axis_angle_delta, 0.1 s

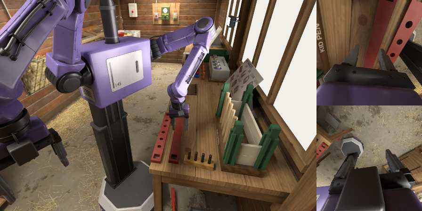R 366 -459 328, 0 0 -100, 0 -100 0, 94. L 356 123 84, 13 2 -99, -85 -51 -12, 58. Base. Camera 710 -461 638, -55 64 -53, 76 65 -2

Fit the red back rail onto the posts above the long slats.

right position: 0.0 0.0 0.0; rotation: -0.94 -0.19 0.29 0.1
left position: -2.4 2.0 -0.5; rotation: -0.11 0.94 -0.34 7.7
base: 0.0 0.0 0.0
